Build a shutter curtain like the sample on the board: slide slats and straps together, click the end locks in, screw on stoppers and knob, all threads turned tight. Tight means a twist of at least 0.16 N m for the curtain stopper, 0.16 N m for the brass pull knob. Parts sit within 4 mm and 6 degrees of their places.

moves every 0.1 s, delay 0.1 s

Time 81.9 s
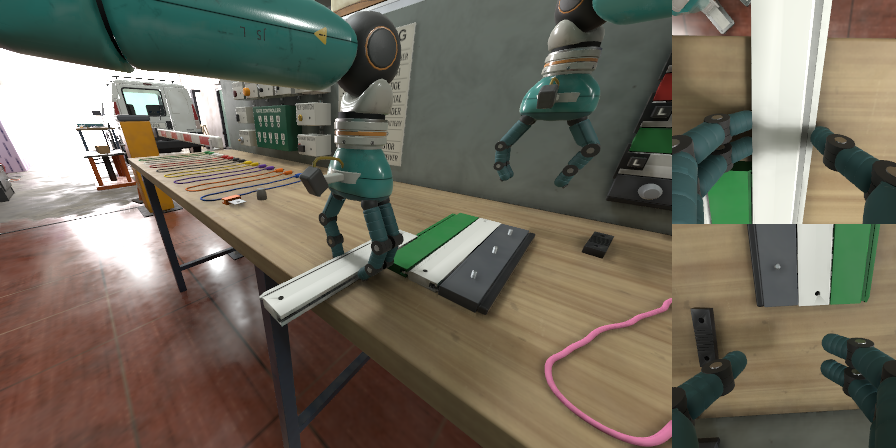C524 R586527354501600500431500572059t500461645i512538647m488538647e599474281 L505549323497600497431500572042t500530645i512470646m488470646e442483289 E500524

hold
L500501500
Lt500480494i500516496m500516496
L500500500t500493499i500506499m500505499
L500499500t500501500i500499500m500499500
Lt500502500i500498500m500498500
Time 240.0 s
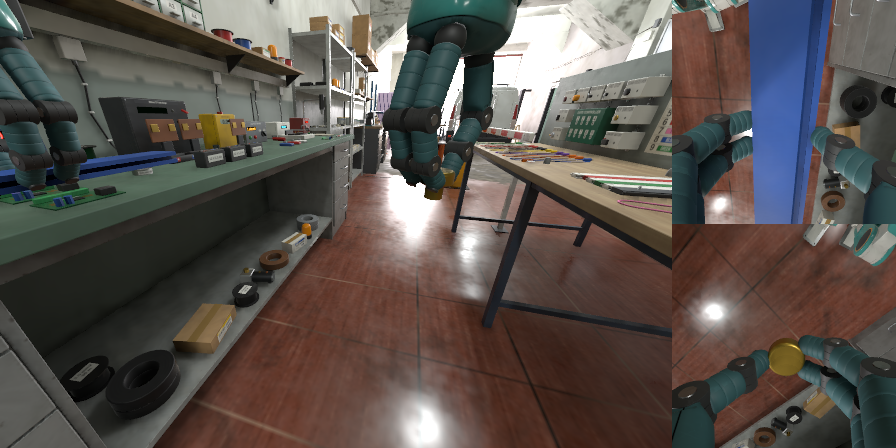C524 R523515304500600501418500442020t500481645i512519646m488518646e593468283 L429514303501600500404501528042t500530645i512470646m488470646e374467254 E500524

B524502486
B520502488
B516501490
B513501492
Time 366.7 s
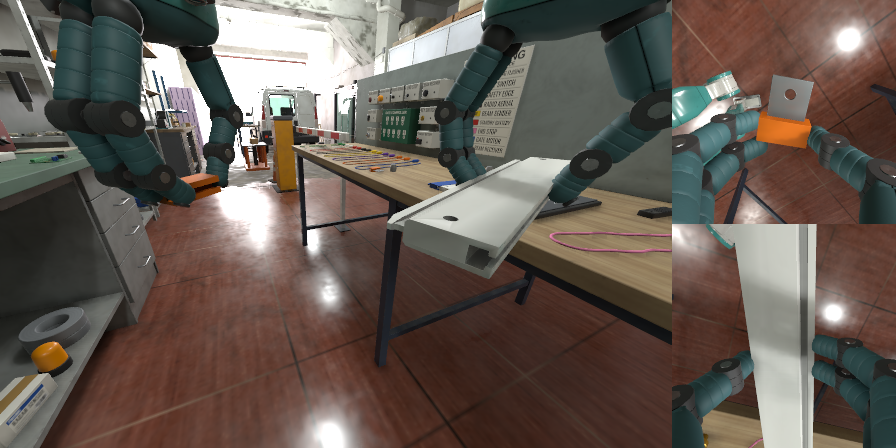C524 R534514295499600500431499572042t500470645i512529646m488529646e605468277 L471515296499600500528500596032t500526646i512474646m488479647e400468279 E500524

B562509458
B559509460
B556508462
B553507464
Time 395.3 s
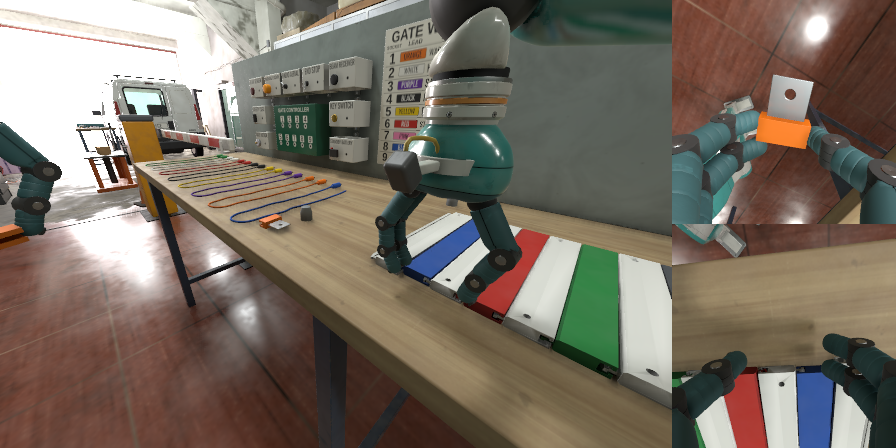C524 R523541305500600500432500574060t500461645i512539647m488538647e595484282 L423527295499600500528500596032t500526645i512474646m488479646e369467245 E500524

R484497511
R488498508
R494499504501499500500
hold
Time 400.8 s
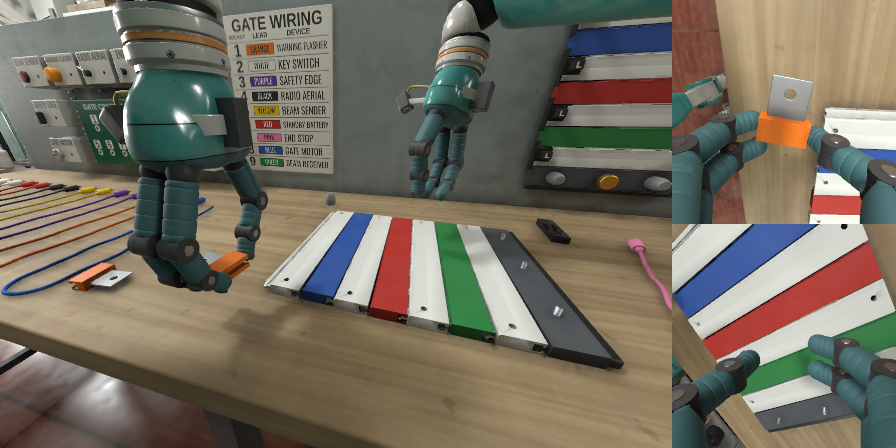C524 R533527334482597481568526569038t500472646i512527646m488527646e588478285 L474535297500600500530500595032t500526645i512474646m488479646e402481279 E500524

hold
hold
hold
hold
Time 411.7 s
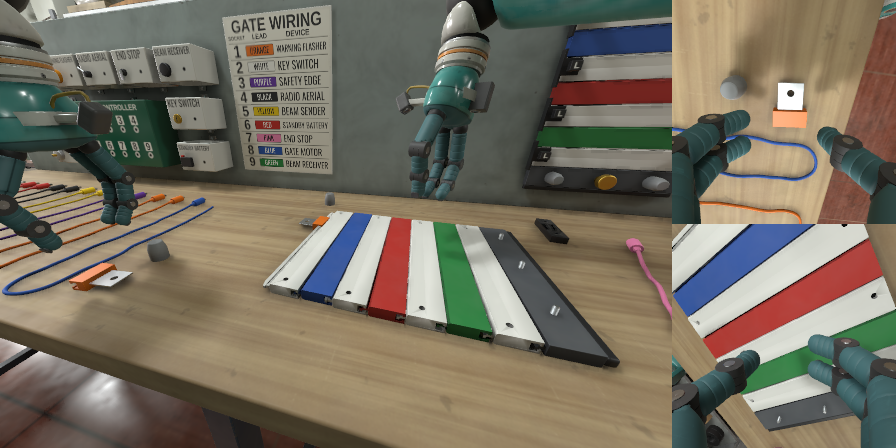C524 R533527334482597481568526569038t500472646i512527646m488527646e588478285 L423534315500600500484500401053t500536645i512465647m488466646e376473257 E500524

L495517498500499500500
L493522497
L493523498500499500500
L496520499
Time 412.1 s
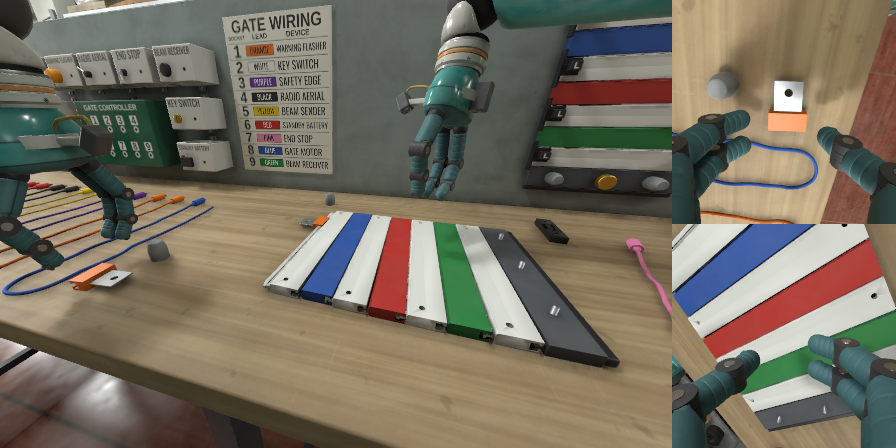C524 R533527334482597481568526569038t500472646i512527646m488527646e588478286 L420543314500600500485500401053t500536645i512465647m488466646e375476255 E500524

L499516499
L500514500
L500512500
L500507499
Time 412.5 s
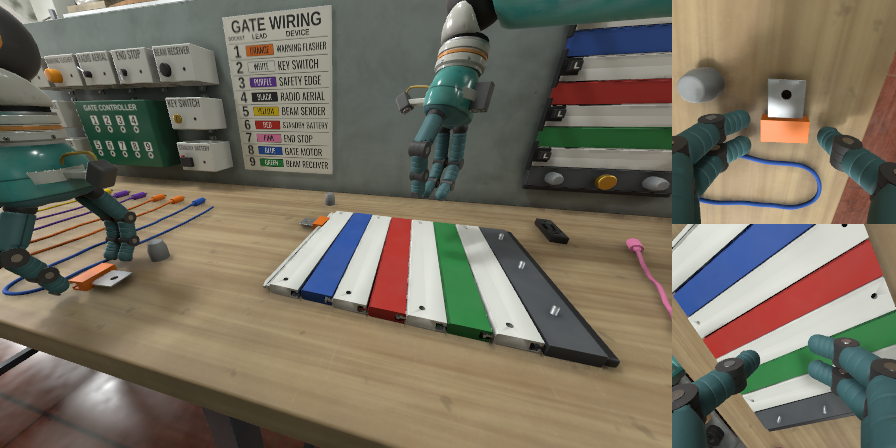C524 R533527334482597481568526569038t500472646i512527646m488527646e588478285 L420549313500600500485500401053t500536645i512465647m488466646e375479255 E500524

hold
Lm500499501
hold
Lt500501500
hold
L500500500t500496500i500504500m500504500
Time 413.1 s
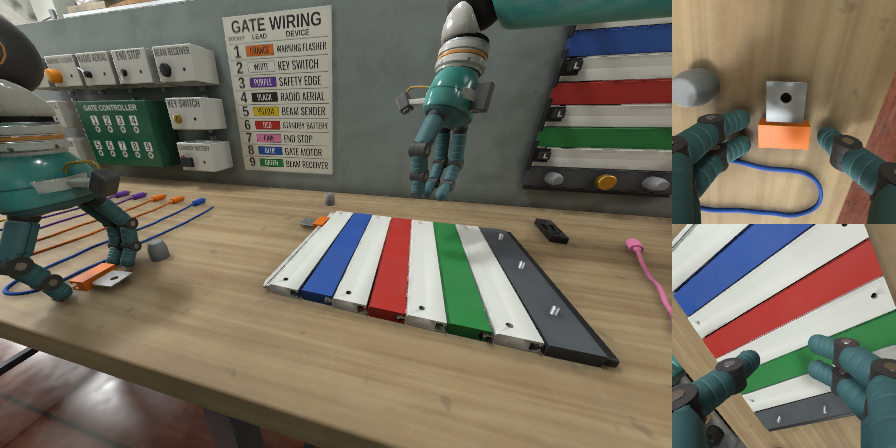C524 R533527334482597481568526569038t500472646i512527646m488527646e588478286 L420549313500600500485500401054t500536645i512465646m488465646e375479255 E500524

Lt500495500i500505500m500505500
Li500505500
Lt500495500i500505500m500505500
Lt500495500i500505500m500505500
Lt500495500i500505500m500505500
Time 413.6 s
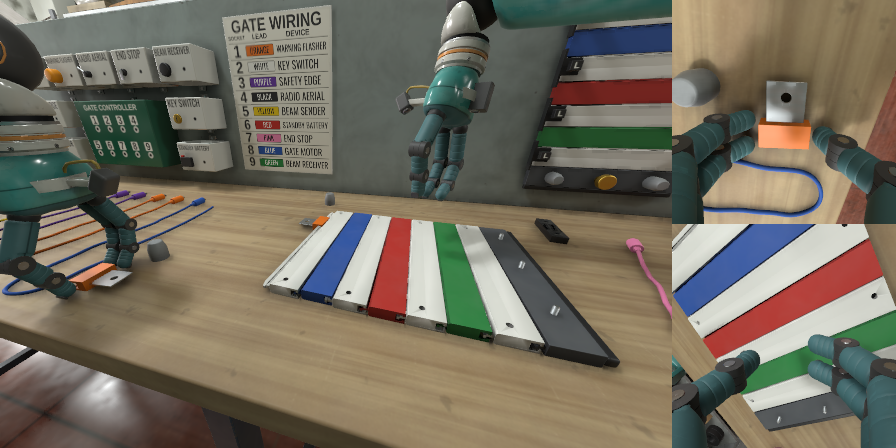C524 R533527334482597481568526569038t500472646i512527646m488527646e588478286 L420549313500600500485500401043t500530645i512471647m488470646e375479255 E500524

Lt500495500i500505500m500505500
Lt500501500i500500501m500505500
Lt500499500i500501500m500501500
Lt500495499i500503499m500502499
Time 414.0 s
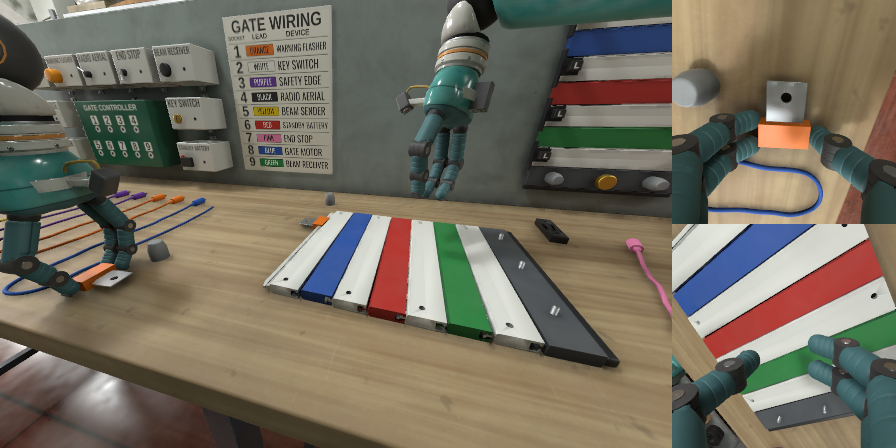C524 R533527334482597481568526569038t500472646i512527646m488527646e588478286 L420549313500600500485500401038t500529646i512473647m488474647e375479255 E500524

Lt500491498i500506498m500503499
Lt500490497i500507498m500505499
hold
Lm500507499
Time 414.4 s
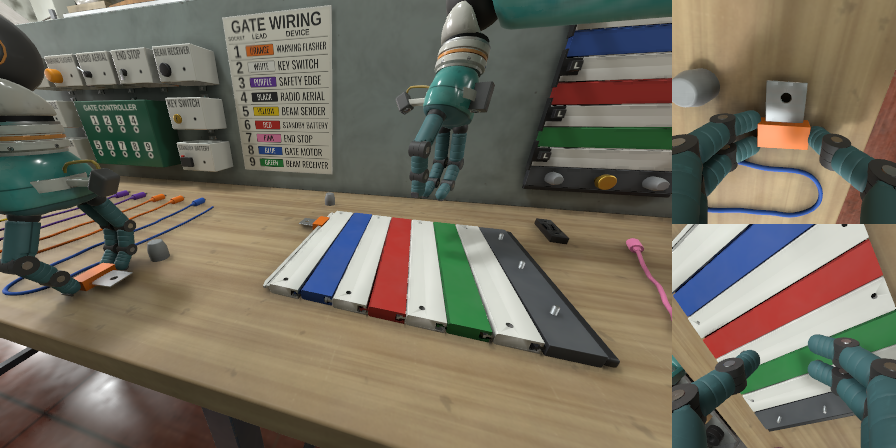C524 R533527334482597481568526569038t500472646i512527646m488527646e588478286 L420549313500600500485500401036t500526645i512474647m488473646e375479255 E500524

Li500508499
Li500508498
hold
L500499500
L499491500
L500483500500499500500
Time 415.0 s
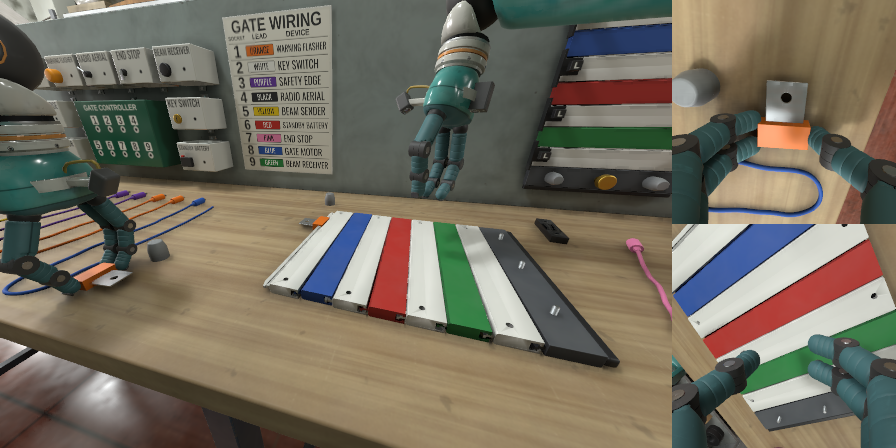C524 R533527334482597481568526569038t500472646i512527646m488527646e588478286 L420549313500600500485500401035t500526645i512474647m488474647e375479255 E500524

L504481499500494500500e500488501
L508484497500488500500
L515490495500475500500
L522496493499463500500
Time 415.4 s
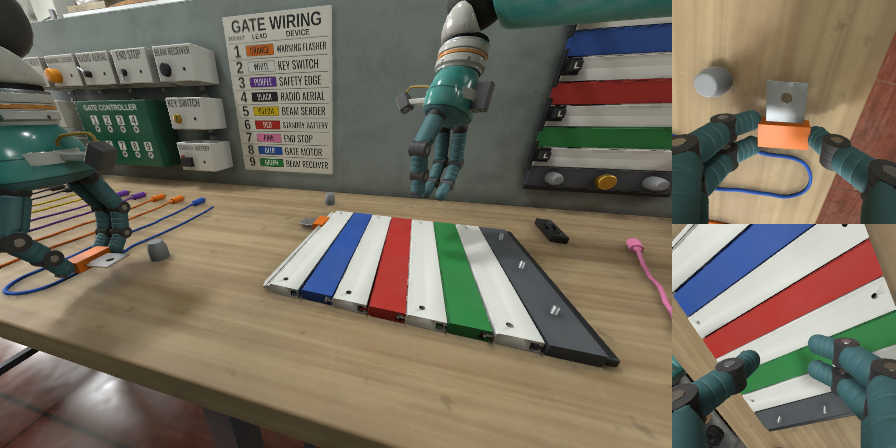C524 R533527334482597481568526569038t500472646i512527646m488527646e588478286 L422541313500600500499500400035t500526645i512474647m488474647e375475256 E500524

L526500492499457500500
L527500491499454500500
L527500491499454500500
L528500491499454500500
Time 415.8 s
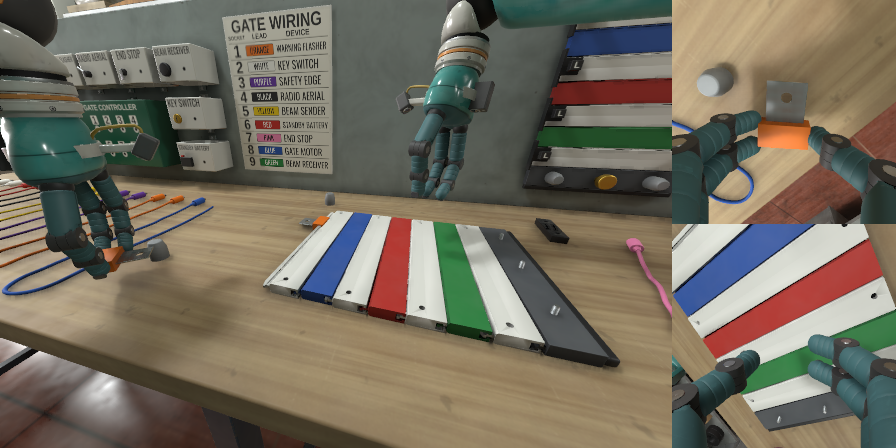C524 R533527334482597481568526569038t500472646i512527646m488527646e588478286 L434541309500600500560500420035t500526645i512474647m488474647e379477260 E500524

L527500491499453500500
L527500492499453500500
L527501491499454500500
L528501491499454500500
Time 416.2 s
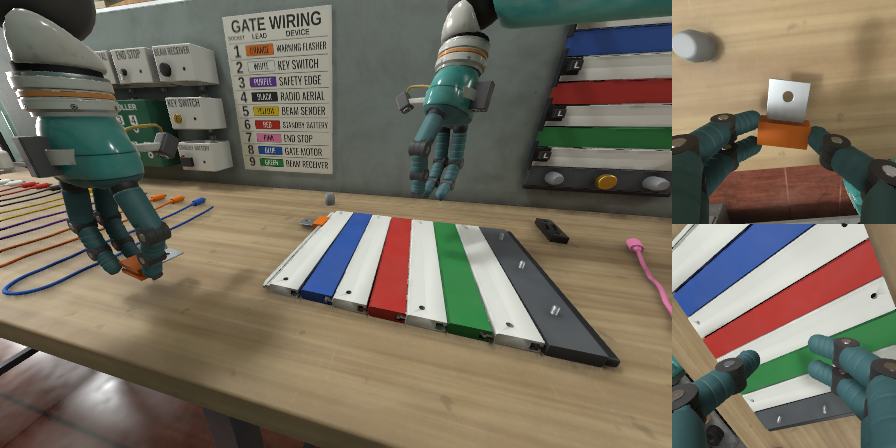C524 R533527334482597481568526569038t500472646i512527646m488527646e588478286 L447541305500600499599500486035t500526645i512474646m488474647e384481266 E500524

L528500491499453500500
L527500491499454500500
L527501492499454500500
L527503492499454501500
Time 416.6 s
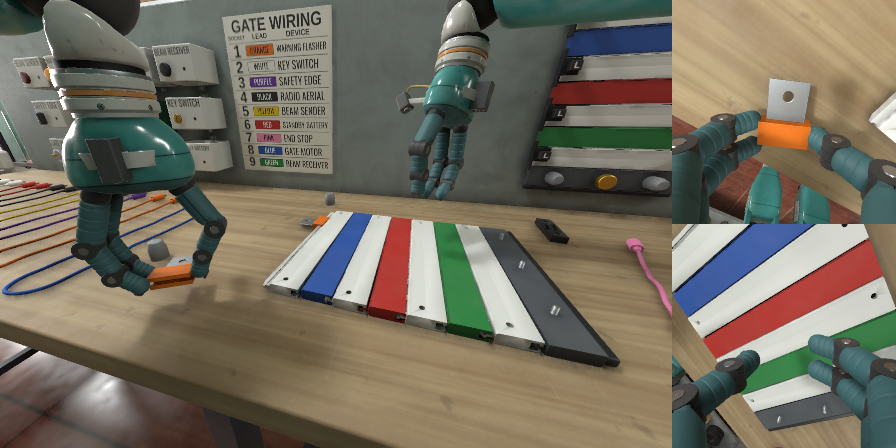C524 R533527334482597481568526569038t500472646i512527646m488527646e588478286 L458541301501600499589500546035t500526645i512474646m488474647e391484272 E500524

L526505492499455501500
L524507492499458500500e517508510
L519507493500468500500
L513505496500479500500
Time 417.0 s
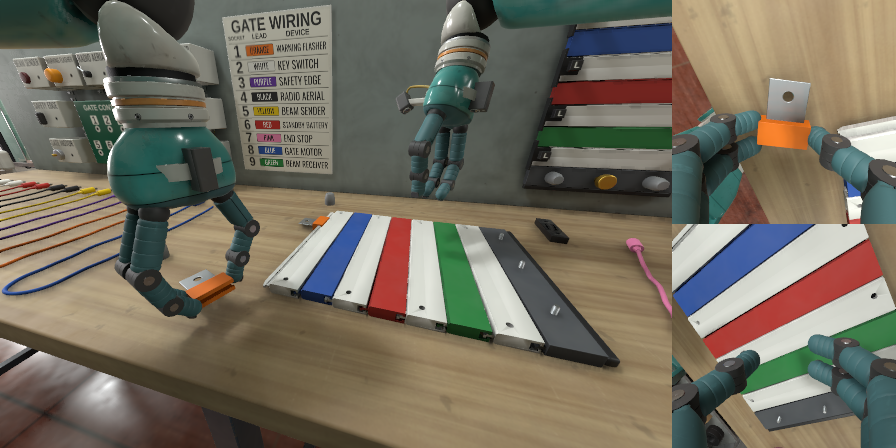C524 R533527334482597481568526569038t500472646i512527646m488527646e588478286 L470544298501600499540500592035t500526645i512474646m488474647e399488276 E500524

L506502498500489499500t500493499i500506499m500505499
Lt500494499i500505499m500504499
hold
hold
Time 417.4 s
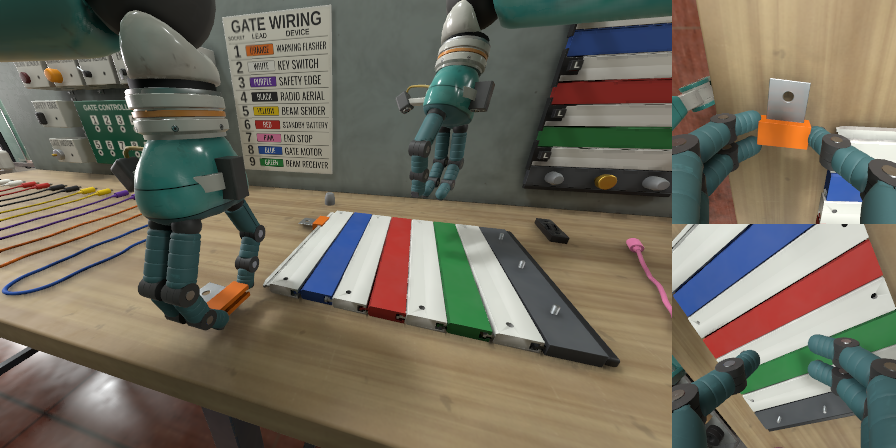C524 R533527334482597481568526569038t500472646i512527646m488527646e588478286 L472544297502600499530500595035t500527645i512474647m488474647e400489276 E500524

L501502502499496502500
L502505503498493503500
L502507502
L501508501
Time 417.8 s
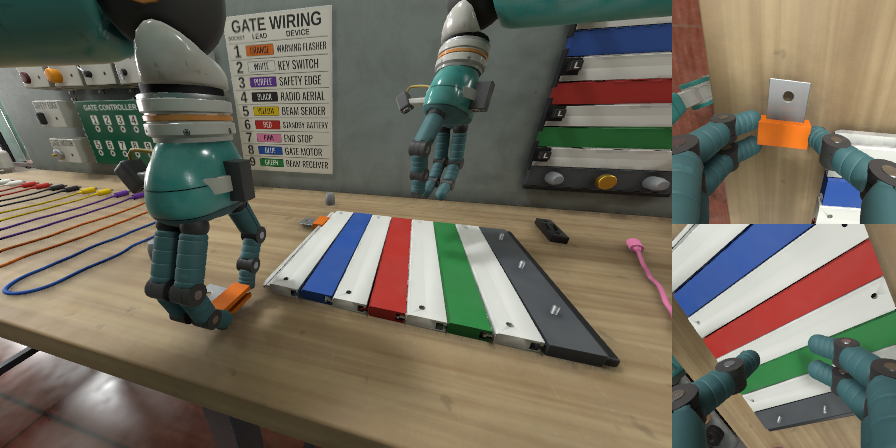C524 R533527334482597481568526569038t500472646i512527646m488527646e588478286 L472546298499600498525502597035t500527645i512474647m488474647e402490277 E500524

L500509500500499500500
L500508500
hold
L500501500t500495499i500504499m500503499
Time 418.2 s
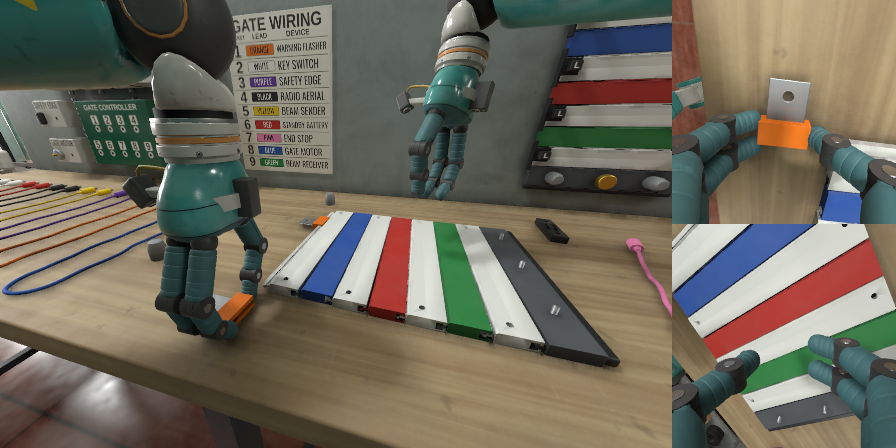C524 R533527334482597481568526569038t500472646i512527646m488527646e588478286 L472549298499600498524502597035t500526645i512474647m488474647e402492277 E500524

L500501500t500499500i500501500m500501500
Lt500501500i500499500m500499500
Lt500503500i500498500m500498500
Lt500504500i500497500m500497500
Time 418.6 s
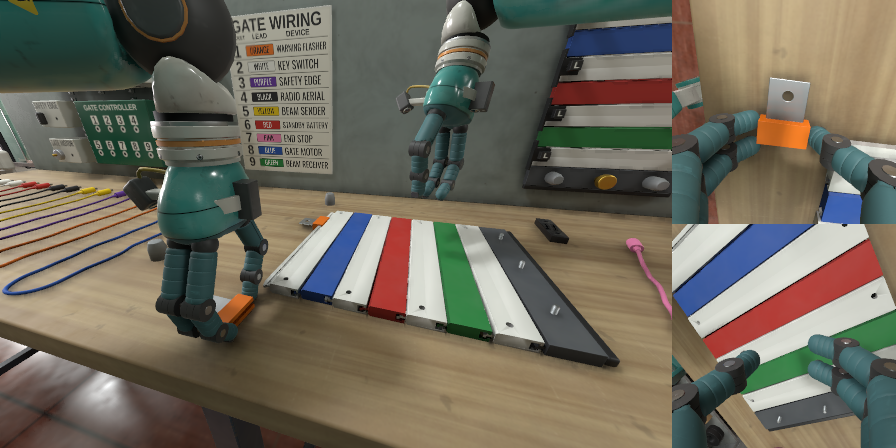C524 R533527334482597481568526569038t500472646i512527646m488527646e588478286 L472549298499600498524502597038t500527645i512472647m488473647e402492277 E500524

Lt500505500i500496500m500496500
Lt500507501i500496500m500496500
Lt500507501
Li500499500
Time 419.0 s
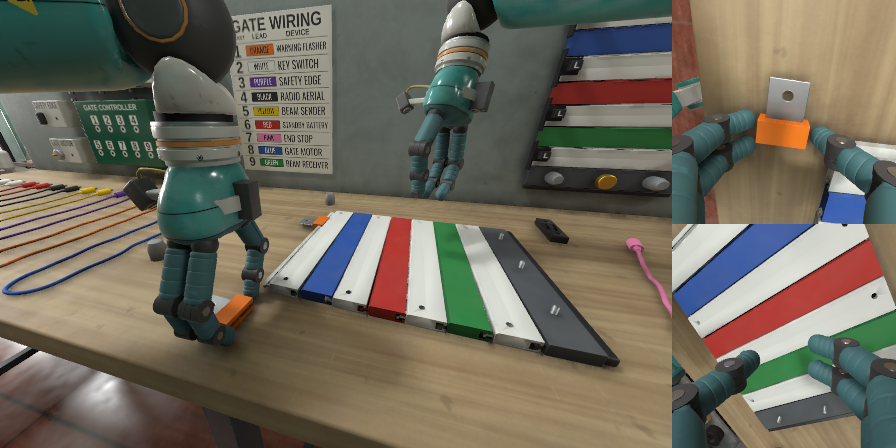C524 R533527334482597481568526569038t500472646i512527646m488527646e588478286 L472549298499600498524502597047t500532645i512468647m488468647e402492277 E500524

Lt500506500
hold
hold
hold
Lt500501501
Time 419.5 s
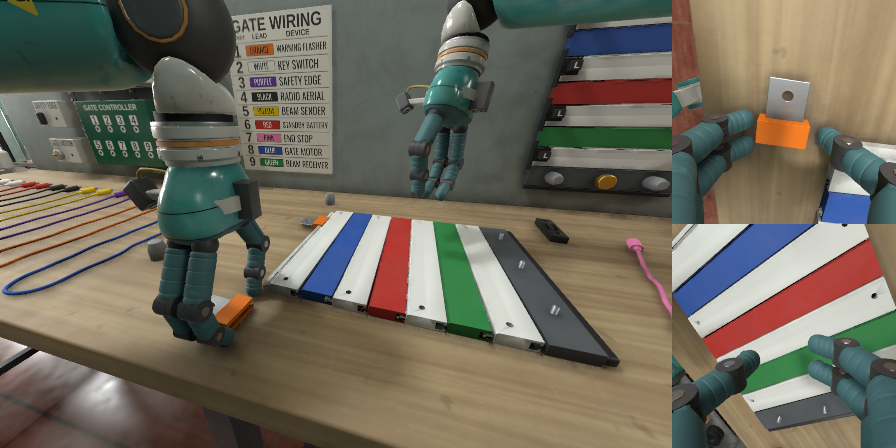C524 R533527334482597481568526569038t500472646i512527646m488527646e588478286 L472549298499600498524502597050t500535646i512468647m488468647e402492277 E500524

hold
L500500500501501500500t500500501
L500499499505501499500
L499497498510502497500t500499500
L498495497515503496500t500498500
L498495497517503495500
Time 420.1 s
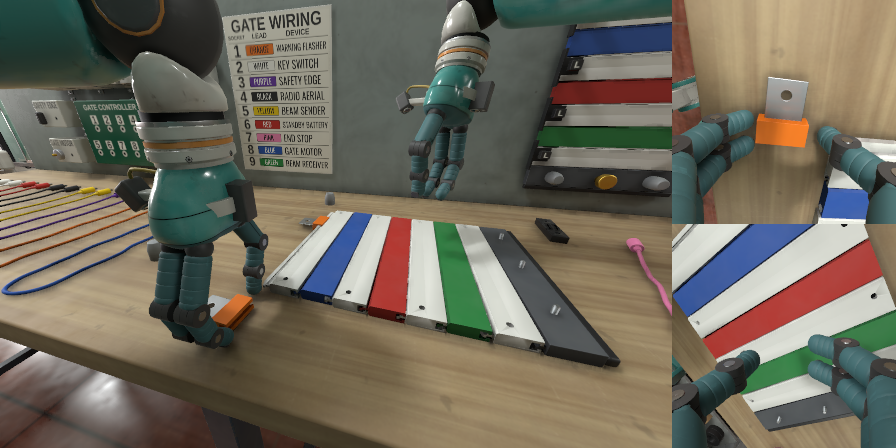C524 R533527334482597481568526569038t500472646i512527646m488527646e588478286 L472548298503599513527487596050t500535646i512468647m488468647e398491275 E500524

L498496497514503496500
L499497499509502497500
L501499503505501498500
L503499507
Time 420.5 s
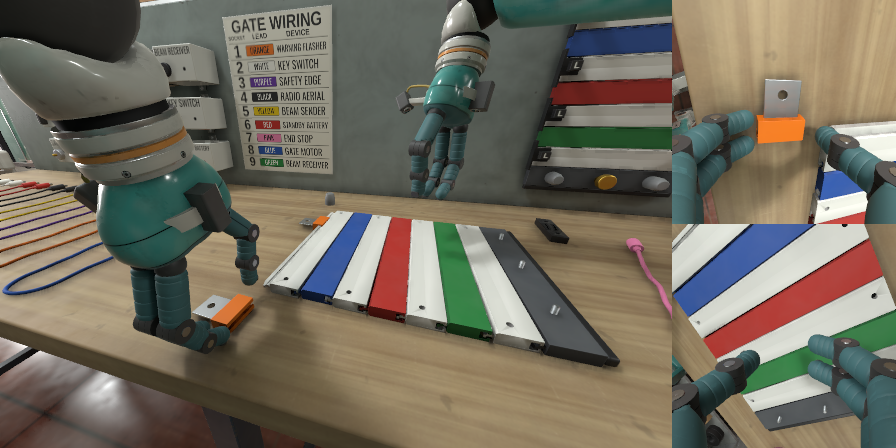C524 R533527334482597481568526569038t500472646i512527646m488527646e588478286 L472546298508596527528472592049t500534646i512468647m488468647e393492272 E500524

L503500509
L503500510
L503500509
L503500509
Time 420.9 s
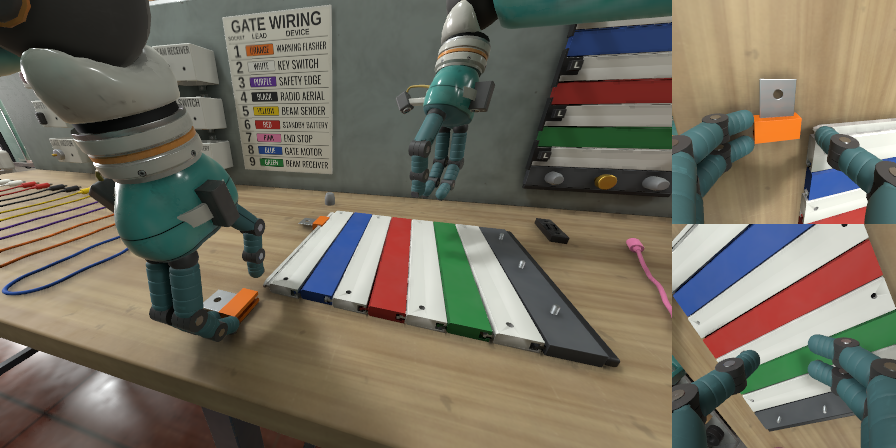C524 R533527334482597481568526569038t500472646i512527646m488527646e588478286 L473546302509596528529471591049t500534646i512468647m488468647e395492273 E500524

L503500509
L504500509
L504500509
L503500509
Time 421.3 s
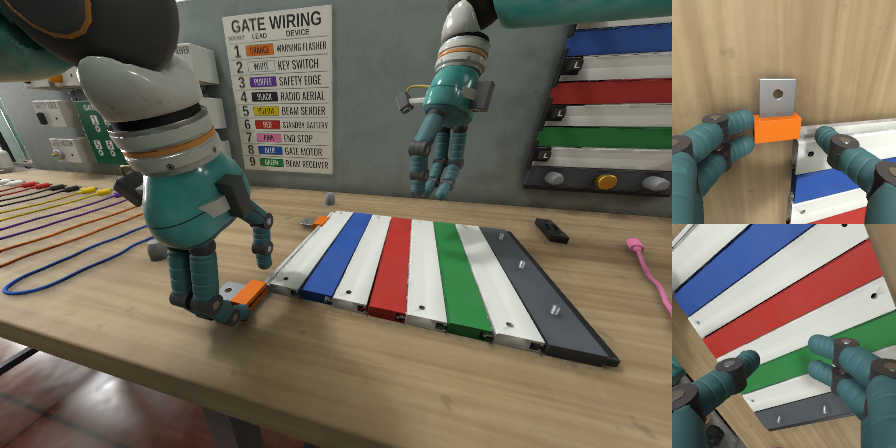C524 R533527334482597481568526569038t500472646i512527646m488527646e588478286 L475546306508596528529471591049t500534646i512468647m488468647e397492274 E500524

hold
hold
L500500500
hold
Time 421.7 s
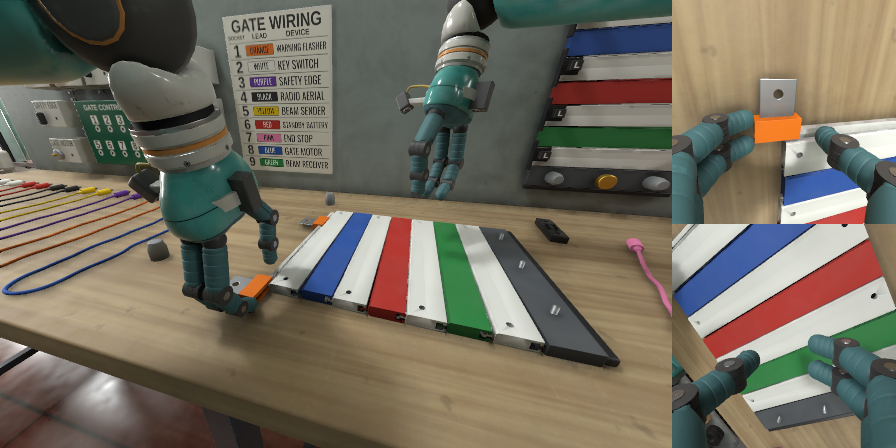C524 R533527334482597481568526569038t500472646i512527646m488527646e588478286 L475546308508596528529471591049t500534646i512468647m488468647e398492275 E500524

L500500501
L501500504
L503500508
L504500510
L502500509
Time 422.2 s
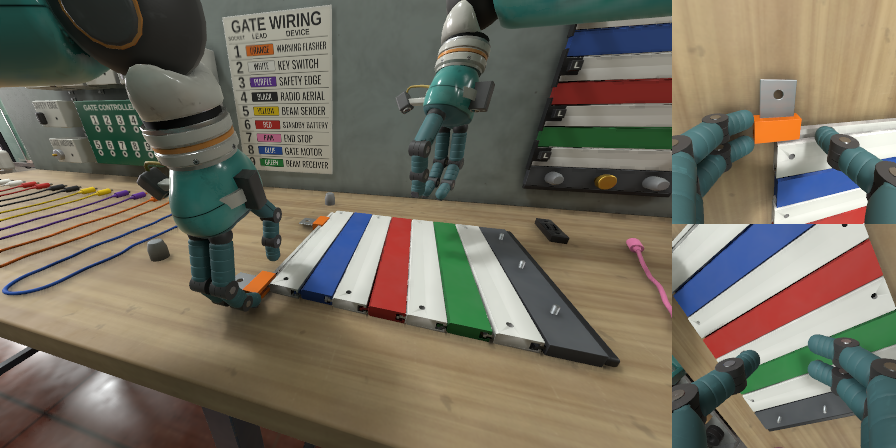C524 R533527334482597481568526569038t500472646i512527646m488527646e588478286 L476546310508596528529471591049t500534646i512468647m488468647e399492275 E500524

L495499505
L489498502
L488499503
L492500506
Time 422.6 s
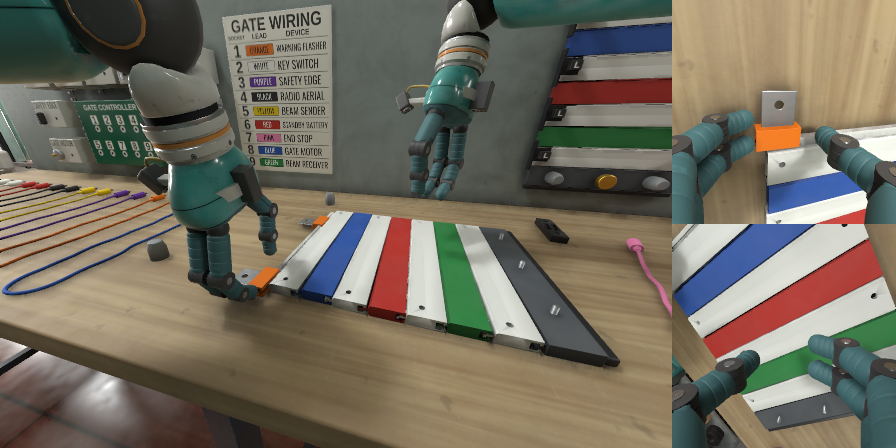C524 R533527334482597481568526569038t500472646i512527646m488527646e588478286 L472546313508596528529471591049t500534646i512468647m488468647e397491274 E500524

L497500509
L502500512
L505500516
L506500518
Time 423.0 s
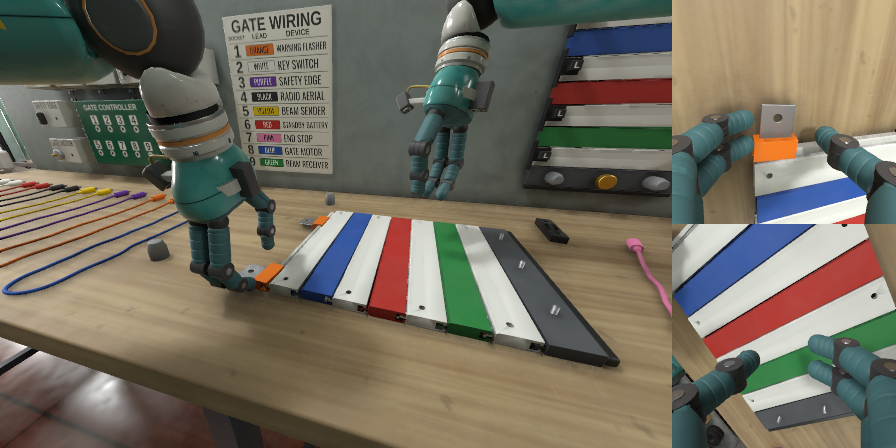C524 R533527334482597481568526569038t500472646i512527646m488527646e588478286 L473546319508596528529471591049t500534646i512468647m488468647e398491275 E500524

L506500516
L505500513
L503500511
L502500508
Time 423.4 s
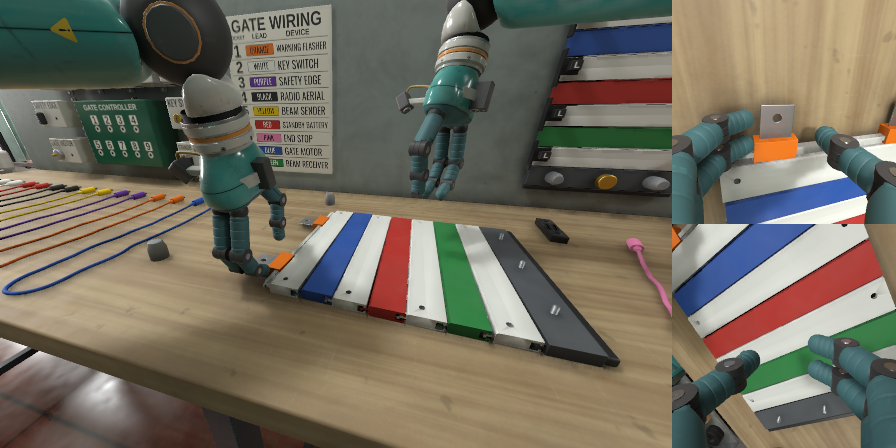C524 R533527334482597481568526569038t500472646i512527646m488527646e588478286 L475546324508596528529471591049t500534646i512468647m488468647e402491277 E500524

L501500504
hold
hold
L501500501
L501500502
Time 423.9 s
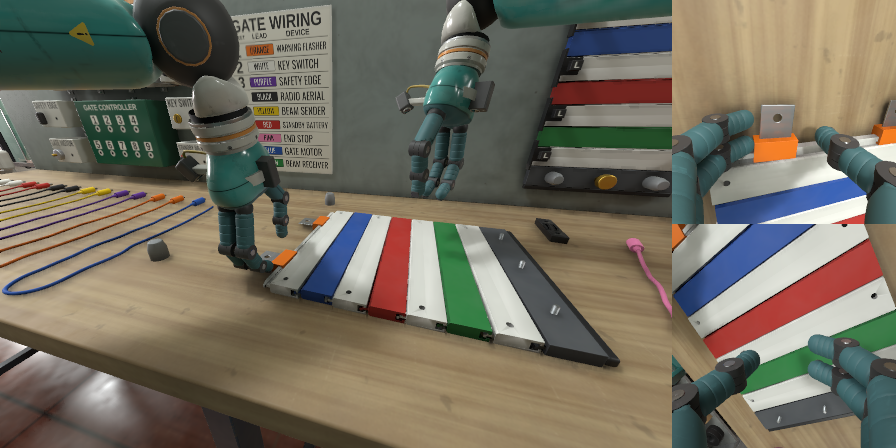C524 R533527334482597481568526569038t500472646i512527646m488527646e588478286 L475546325508596528529471591049t500534646i512468647m488468647e403491278 E500524

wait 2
L500500500
hold
L500499500
L499493498
L499484496500501500500t500495500i500505500m500505500
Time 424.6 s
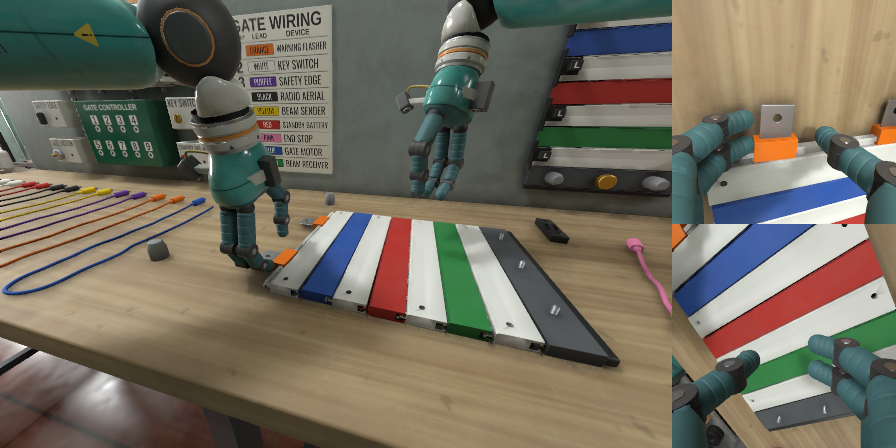C524 R533527334482597481568526569038t500472646i512527646m488527646e588478286 L475545325508596528529471591049t500534646i512468647m488468647e402490278 E500524

L503477494499508500500t500496499i500502500m500502500
L508472493499516500500t500493498i500505499m500505499e499481503
L513472492499523500500t500498500i500501500m500501500
L515474493499527501500t500496499i500503499m500503499
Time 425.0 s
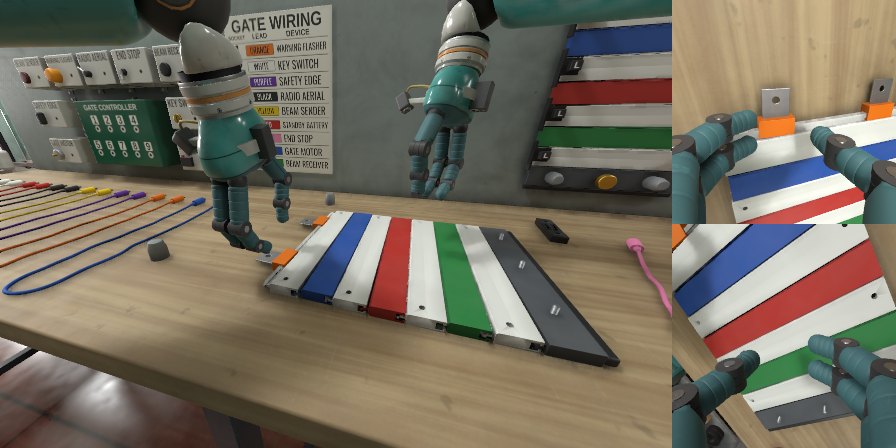C524 R533527334482597481568526569038t500472646i512527646m488527646e588478286 L477535323513596525543472586040t500528645i512472646m488472646e402483279 E500524

L512480495499523501500t500500501i500501500m500502500
L508487497499515500500t500497500i500502500
L504494499499508500500t500501500i500499500m500499500
L502498500500502500500t500501500i500500501m500500501
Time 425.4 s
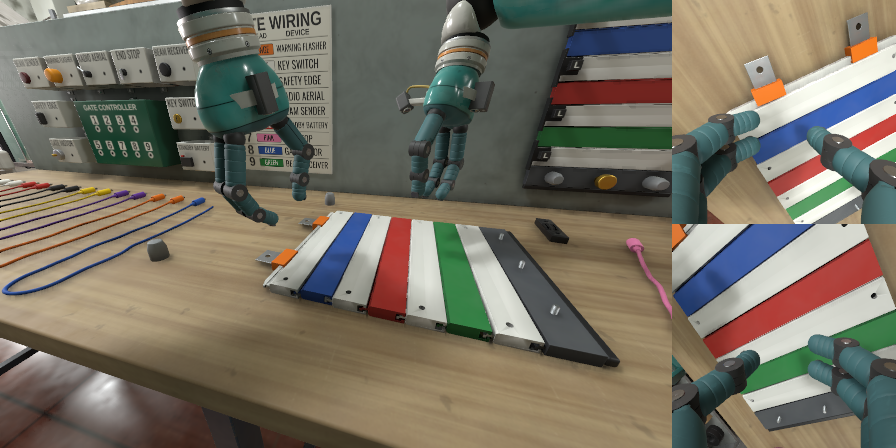C524 R533527334482597481568526569038t500472646i512527646m488527646e588478286 L482527321518597519567474569036t500526645i512473646m488474646e404480280 E500524

hold
Li500501500
hold
B498496495
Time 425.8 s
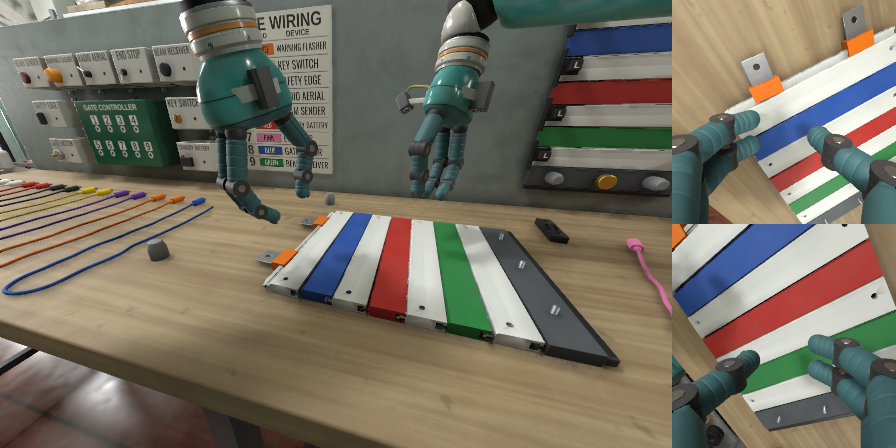C524 R533527334482597481568526569038t500472646i512527646m488527646e588478286 L482527321519596519567474569037t500528645i512474647m488473647e404480280 E500524

B495490487
B492484479
B489478471
B486473464
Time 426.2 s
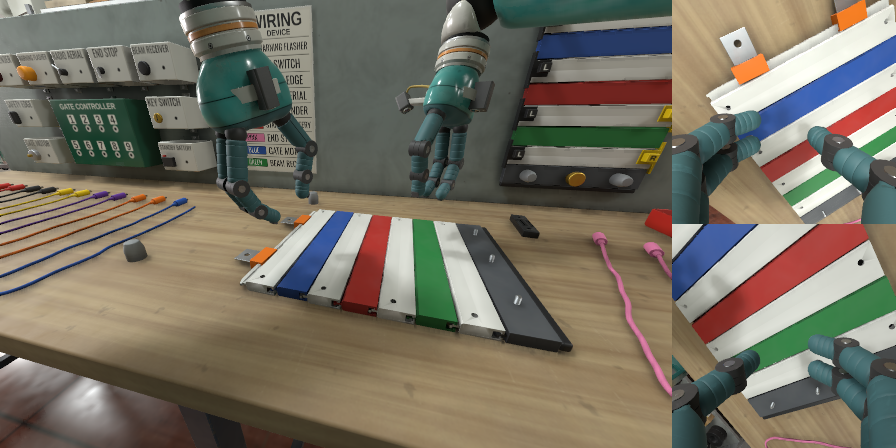C524 R533527334482597481568526569038t500472646i512527646m488527646e588478285 L483527321519596519567473569037t500528645i512474646m488473647e404480280 E500524

B484469459
B482468456
B482468456
B483468457
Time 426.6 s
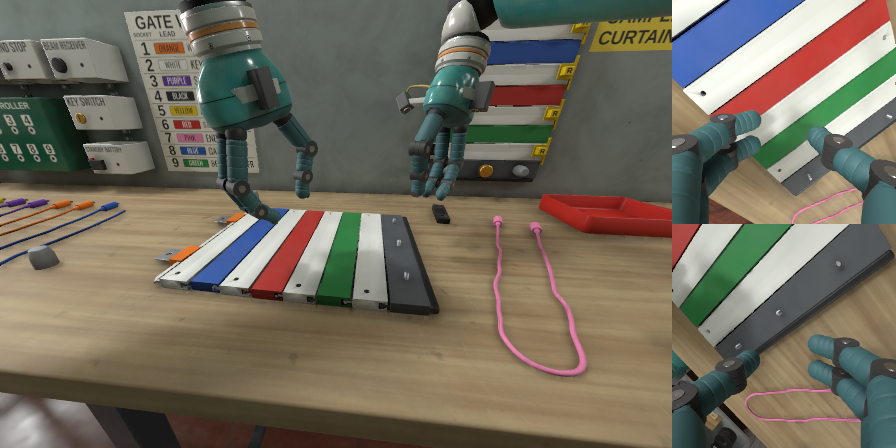C524 R533527334482597481568526569038t500472646i512527646m488527646e584478288 L482527321518596519567474569037t500528645i512474646m488473647e401480280 E500524

B484470460
B486474465
B489479472
B493485480
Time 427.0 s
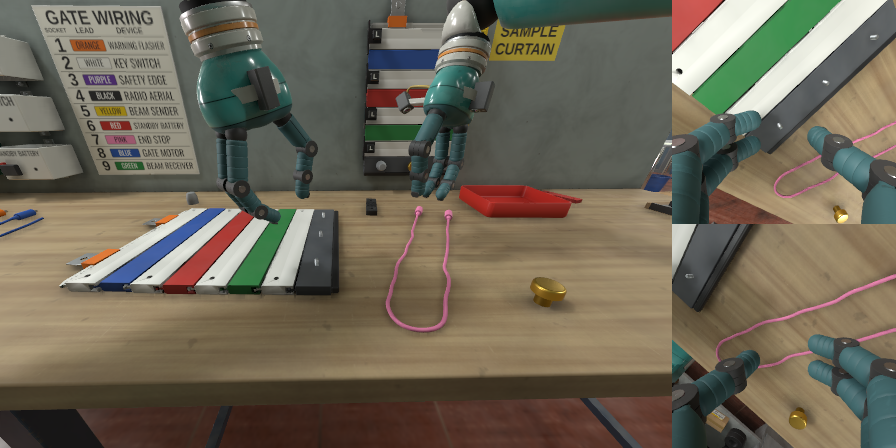C524 R533527334481596482568526569038t500472646i512527646m488527646e587478286 L482527321518596519567474569037t500528645i512474646m488473647e403480281 E500524

B496492488
L498501501 B499497495
B504497494
B510493488
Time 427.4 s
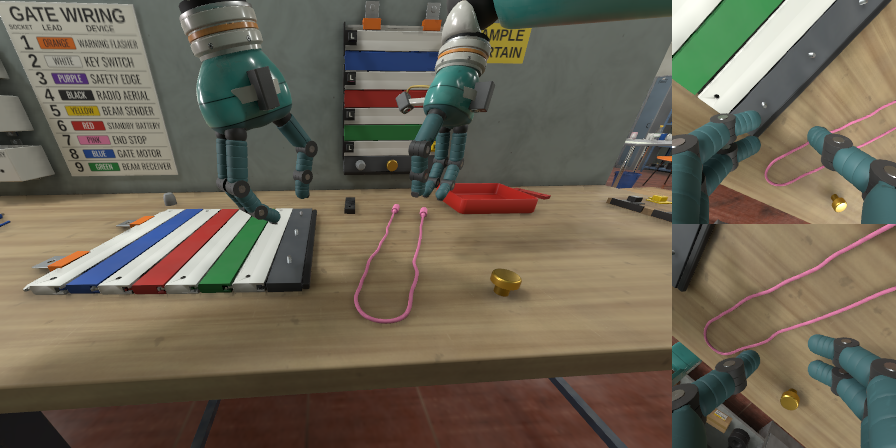C524 R533527334482597482568526569038t500472646i512527646m488527646e588478286 L482527321519596519567473569037t500528645i512474646m488473647e404480281 E500524

B515487479
B520481471
B524477464
B528474458
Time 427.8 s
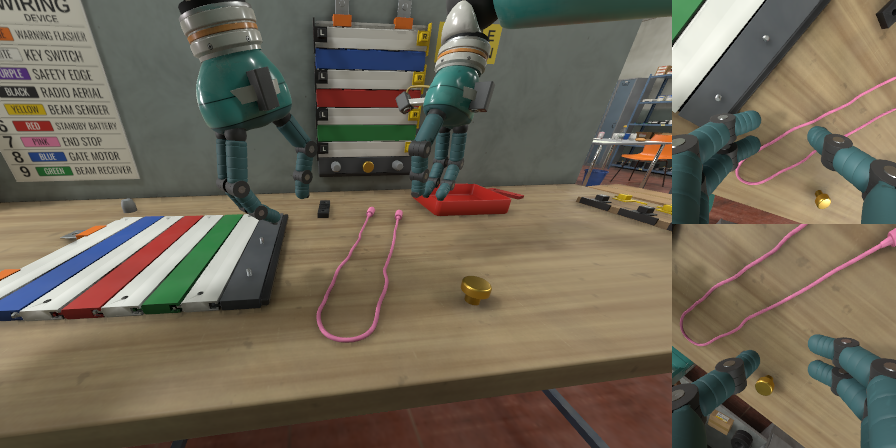C524 R533527334482597482568526569038t500472646i512527646m488527646e585478285 L482527321519596519567473569037t500528645i512474646m488473647e401480277 E500524

B531470453
B534467448
B537464444
B539463441
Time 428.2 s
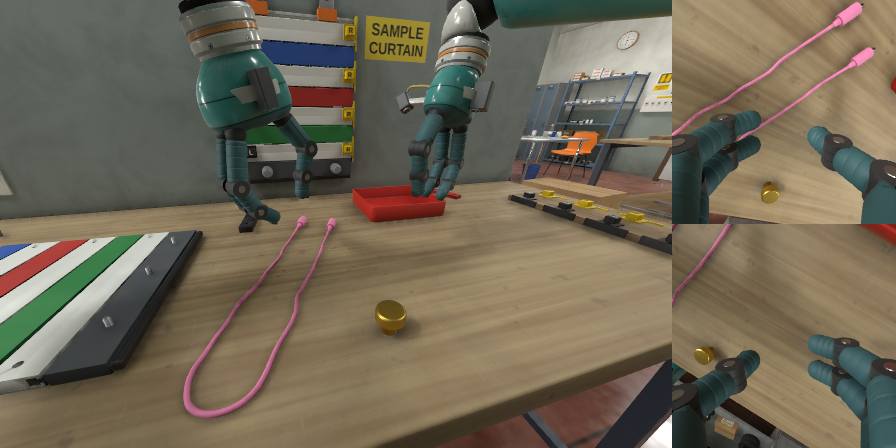C524 R533527334482597482568526569038t500472646i512527646m488527646e588478286 L482527321519596519567474569037t500528645i512474646m488473647e404480281 E500524

B540462440
B540461439
B540461439
B539462440
